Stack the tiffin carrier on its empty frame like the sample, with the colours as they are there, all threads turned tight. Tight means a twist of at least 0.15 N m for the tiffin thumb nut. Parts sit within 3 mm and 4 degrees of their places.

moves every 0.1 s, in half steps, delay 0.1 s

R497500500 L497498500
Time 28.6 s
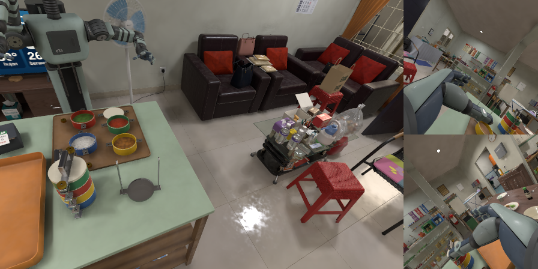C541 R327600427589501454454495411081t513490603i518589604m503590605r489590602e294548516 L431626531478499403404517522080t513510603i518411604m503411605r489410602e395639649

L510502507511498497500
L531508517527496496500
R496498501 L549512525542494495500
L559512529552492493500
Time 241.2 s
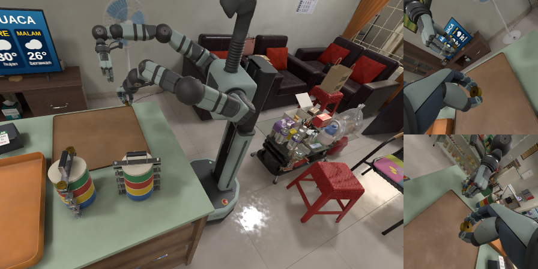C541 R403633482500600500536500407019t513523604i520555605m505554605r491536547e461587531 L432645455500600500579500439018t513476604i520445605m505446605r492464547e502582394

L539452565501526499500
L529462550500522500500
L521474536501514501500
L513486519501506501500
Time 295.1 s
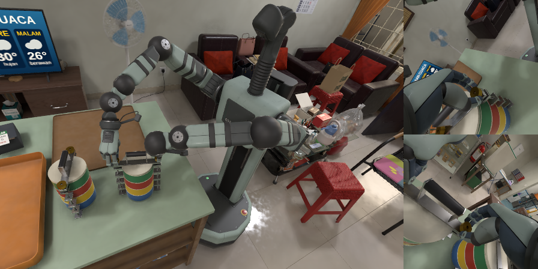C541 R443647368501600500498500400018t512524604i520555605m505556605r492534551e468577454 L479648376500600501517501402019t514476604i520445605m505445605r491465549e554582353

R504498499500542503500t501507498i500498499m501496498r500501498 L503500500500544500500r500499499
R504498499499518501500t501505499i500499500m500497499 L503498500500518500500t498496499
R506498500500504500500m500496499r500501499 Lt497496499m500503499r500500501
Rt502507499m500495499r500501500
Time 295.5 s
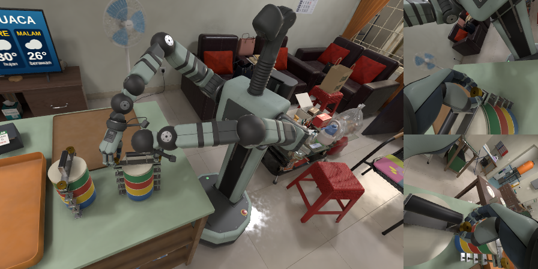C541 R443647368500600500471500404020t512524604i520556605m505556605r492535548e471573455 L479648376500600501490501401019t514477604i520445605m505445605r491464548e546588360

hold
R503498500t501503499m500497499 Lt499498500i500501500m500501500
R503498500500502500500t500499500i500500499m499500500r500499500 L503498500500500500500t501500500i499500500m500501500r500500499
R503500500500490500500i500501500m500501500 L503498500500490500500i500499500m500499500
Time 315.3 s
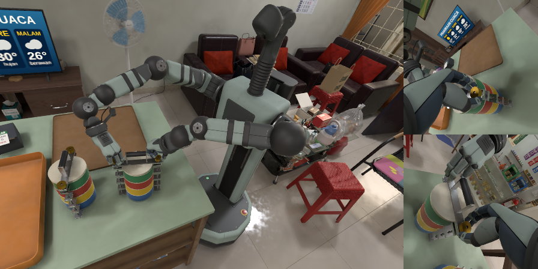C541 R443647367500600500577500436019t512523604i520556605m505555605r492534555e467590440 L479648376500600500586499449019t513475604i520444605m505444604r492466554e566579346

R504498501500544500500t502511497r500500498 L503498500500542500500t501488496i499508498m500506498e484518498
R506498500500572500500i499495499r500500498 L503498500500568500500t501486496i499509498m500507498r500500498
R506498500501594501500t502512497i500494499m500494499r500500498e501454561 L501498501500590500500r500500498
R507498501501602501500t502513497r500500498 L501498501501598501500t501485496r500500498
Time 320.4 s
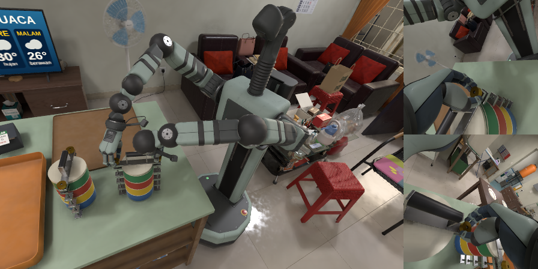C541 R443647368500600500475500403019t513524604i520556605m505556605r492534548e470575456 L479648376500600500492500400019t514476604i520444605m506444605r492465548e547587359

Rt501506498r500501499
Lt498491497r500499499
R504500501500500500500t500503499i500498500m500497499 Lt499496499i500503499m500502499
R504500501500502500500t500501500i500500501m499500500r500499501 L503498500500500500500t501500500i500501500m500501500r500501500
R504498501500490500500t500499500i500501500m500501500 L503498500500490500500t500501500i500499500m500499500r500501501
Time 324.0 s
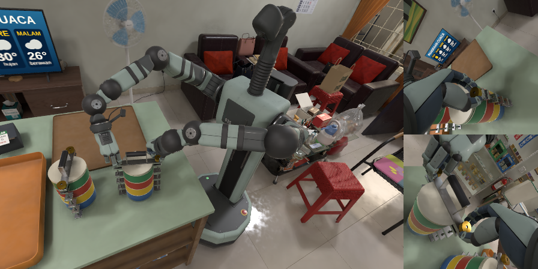C541 R443647367500600501546500411019t512523604i520555605m505555605r492534553e467584446 L479648376500600500560500420019t514476604i520445605m505445605r492466552e562581346

R506498503501592501500t502507499m500497499 L501498499500594500500t499492498i499506499r500500498
R504498501500574503500t502509498i500496499m500495498r500500498 L503498497500578500500t498494499i499505499m500504499r500500498
R503498500500554503500t502509498m500493498r500500498 L504498499500556500500t498496499i500504499m500503499r500499498
R503498500500530500500t501507498i499496499r500500498 L504500499499530501500t497497499m500503499r500499499
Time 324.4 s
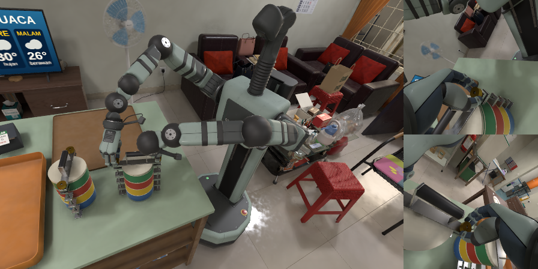C541 R443647368500600500482500402019t513524604i520555605m505556606r492534550e469575456 L479648376500600500496500400019t513477604i520445606m505445605r492466549e547587359

Rt501504499i499498500m500494498r500501498 Lt498498499i500503499m501502499r500499500
Rt501503499m500496498 L503498500500500500500t498499499i499502499r500500502
Rr500501500 Lm500502499r500500503
Lt499496499i499503499
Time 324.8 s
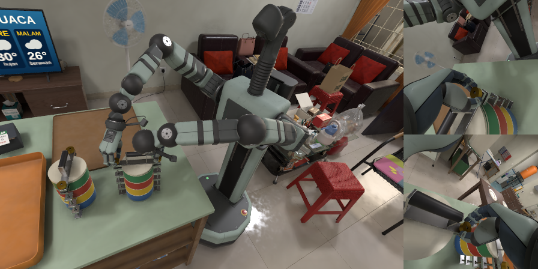C541 R443647368501600500478500402020t513523604i520555605m506556605r492535549e469575456 L479648376500600500491500400020t512477604i520444605m506444605r492466550e546587360

R503498500t500502499i500499499m500497499 Lt500496499r500500501
Rt500501500i500499500m500499500 Lt500499500i500501500m500501500r500500499
Rt500500501i500501500m500501500 L503498500500498500500t500501500i500499500m501500500
R503498500500482500500t500499500 L503498500500480500500m501499500
R503498500500458500500i500501500m500501500 L504500501500456500500t500502500i500499500m500499500
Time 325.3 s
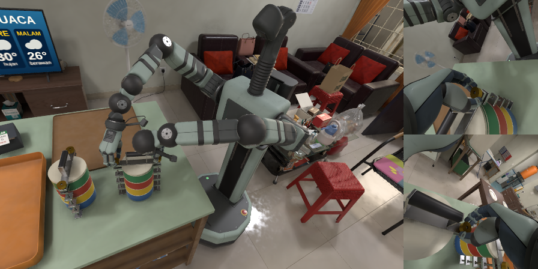C541 R443647368501600500480500402022t513522605i520556605m506557606r492535549e469575456 L479648376500600500494500400022t512478604i520443606m506444606r492465550e546587360

R503500500500432500500t500499500i500502500m500501500 L506500500500432500500i500499500m500498500
R503500500500414500500t500497500i500503500m500503500 L506498500500412500500t500503500i500497500m500497500e561488440
R501498499500406500500i500503500m500503500 L506496500500404500500m500497500
R503498500499408499500m500503500 L506498500500406500500
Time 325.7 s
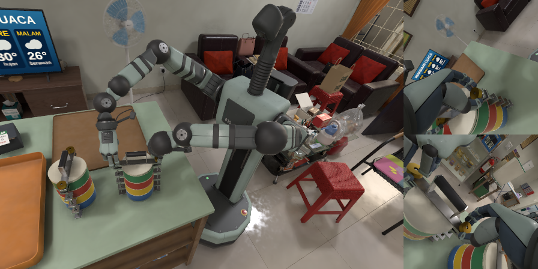C541 R443647368500600501534501406026t513520604i520559605m506559606r492535549e467580452 L479648376501600500549500413027t512480604i520441606m506441606r492465550e557583350

R503498503499424499500r500499503 L501498501501422501500i500498500r500500502
R501498504500446500500i500501500r500499504 L500498503500444503500i500499500r500501504
R503498503500472500500t500499500r500499505 L501498501499470501500
L503498500500492500500r500500503
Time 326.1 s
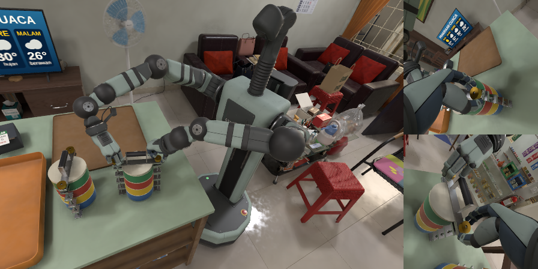C541 R442647368500600500577500436029t513519604i520560605m506561606r492534553e467590439 L480648376500600500586500450029t512481604i520439606m506440606r492466554e566581344

Rr500500502
hold
R504500501t500501500i500498500m500497499r500500501 Lt501499501i500503500m500503500r500500501
R504500501500500500500t500505500i500495500m500494499 L503500500500500500500t501496501i500506500m500505500
R504500501501498501500m500495500 L501500499500498500500
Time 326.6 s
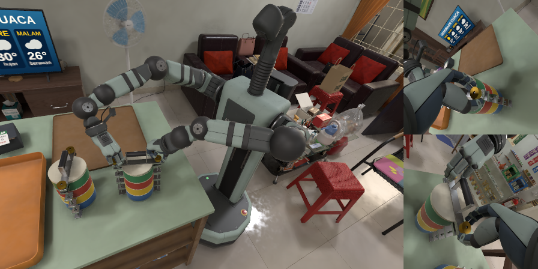C541 R443647368500600500577500436028t513519604i520559605m506560605r492534555e467590439 L480648376500600500586500450027t512481604i520441606m506441606r492466555e566581344

Rt500504500i500496500m500497500 Lt500496499i499502499m500502499
R504498501500502500500t500506499i500497499m499498499r500500499 L503498500500502500500t501491498i499505499m499505498r500500498
Rt501513497i499494499m499494498r500500498 L503498500500500500500t500498500i500501500m499502500r500501500
R504498501500502500500i499495498r500500497 L503498500500502500500t500497500i500502500m500502500
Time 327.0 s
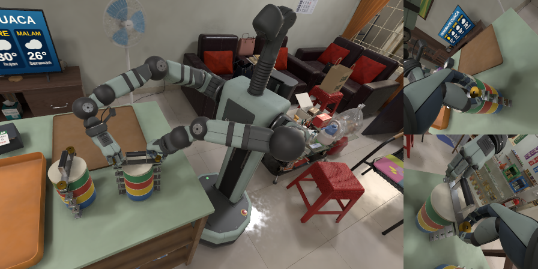C541 R443647368500600500577500436020t512523604i520555605m505555605r492534555e467590439 L479648376500600500586500450020t513477604i520444605m505444605r492466555e566581344

R504498501500518500500i499494499 L503498500499520501500t501492498i499505499m500504499r500500499
R506498500500542500500t502510497r500500498 L503498500499542501500t501490497m500505498r500500497
R506498500501570501500t502509498i499495499m500496499r500500498 L503498500500568500500t500493498i499504499m500503499
R506500500501590501500t502509498i499496499m500497499r500500498 L501500501500588500500t499496499i500503499m500502499r500500498
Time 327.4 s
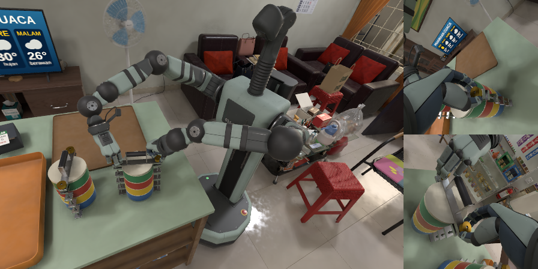C541 R443647368500600501553501415019t512523604i520554605m505554605r492534552e467583447 L479648376500600500567500426019t514476604i520444606m505445605r492467553e562582346

R506500503499598501500t502508498r500500498e502464554 L501500501500596500500t499498499m500501499r500500498
R506498503500596503500t502508498i500498499m500498499r500500498 L504498501500594500500i500502499r500499498
R504498501501578501500t503506499m500499500r500501498 L504498501500578500500i499503499
R506500500500556500500 L506498500500556500500t499493499i499504499m500502500r500499499
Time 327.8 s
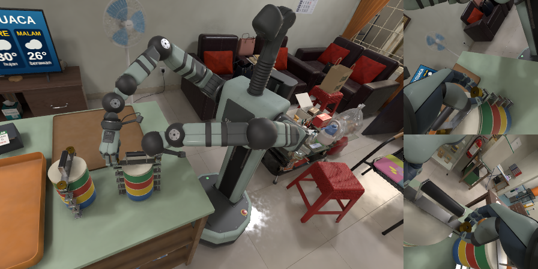C541 R443647368500600501487501401019t511524604i520555605m505555605r492534549e469576455 L479648376500600500505500400020t513477604i520444605m505445605r492466551e549586357

R506498500500530500500t503506499i499496499m500497499 L506498500500530500500t499489498i499506499m500503499r500499499
R506498500t502507498m500496499r499501499 Lt500489497i499507498m500505498r500499498
hold
Lt500492498i500506499m500504499r500499498
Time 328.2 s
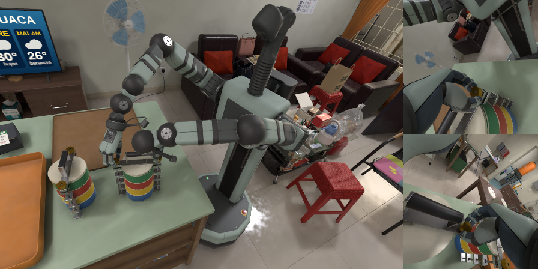C541 R443647368500600500474500404019t512524604i519556605m505555605r491535548e470574455 L479648376500600500492500400018t513476604i520444605m505446605r492465549e546587360

Rt503507499i500495499 Lt499493498i500505499m500503499
Rt503508498
Rr500501499 L506498500t499494499m500502500
Rt503507498 Lt500495499i499504499
L506498500r500501501
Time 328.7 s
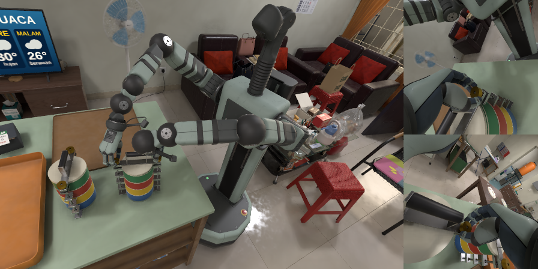C541 R443647368500600500474500404019t512524604i520555605m505555605r491536548e470574455 L479648376500600500492500400018t512476604i520444605m505446605r492464548e546587360

Rt503506499 Lt500496499i499503499m500501499r500501502
Ri499496499r500500501 L506498500t500497499
Lt500498500i500502500m500501500r500501502
Rt501503499i500498499m500498499 Lt500499500i500501500m500501500r500500501
R506500500501502501500t500500499i501500500m500500501r500500499 Lt500499500i500501500m500501500r500500499
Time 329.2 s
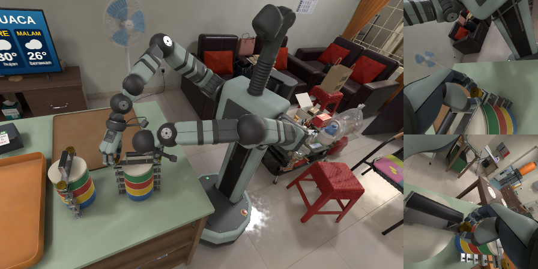C541 R443647368500600500474500404019t512523604i520555605m505555605r491536548e470574455 L479648376500600500492500400020t512477604i520444606m505445605r492465550e547587360

R506500500500490500500t500499500m500501500r500500499 L506498500500490500500t500500499i500499500m500499500
R506498500500468500500i500501500m500501500 L506498500500470500500t500501500
R503498500500444500500t501499500i499501500m500501499 L506498500500446500500i500499500m500499500
R503498500500420500500i499502500m500501500 L506498500501422501500t501501500i500498500m500499500
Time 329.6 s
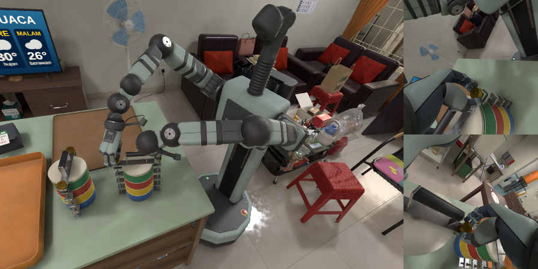C541 R443647368500600501490501401022t512522604i521557605m505557606r491536547e469575455 L479648376501600500509500400022t511478604i520443606m505444606r492465549e549586357

R503498500499406499500t500497500i500504500m500503500 L504498499501406501500t501504500i500496500m500496500e561494440
R501498499499400499500i500503500 L504498499500402500500
R500500500500412500500 L501498499500414500500t500502500m500497500
R503500503501432499500 L500498500500434500500
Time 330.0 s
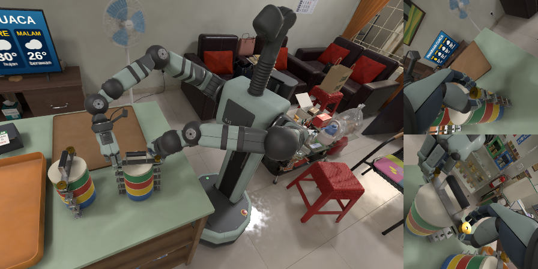C541 R443647367500600500557500418028t512519604i520560605m505560605r491536547e467583448 L480648376501600500570500429029t512482604i520440606m505440606r492465549e562583346

R504498504501458499500t500499500r500499503 L501498501500458500500r500501503e509500492
R504498504500482500500r501498505 Lr500501505
Rr501498506 Lt501500500
Rr500499505 L503500500499500501500r500500504
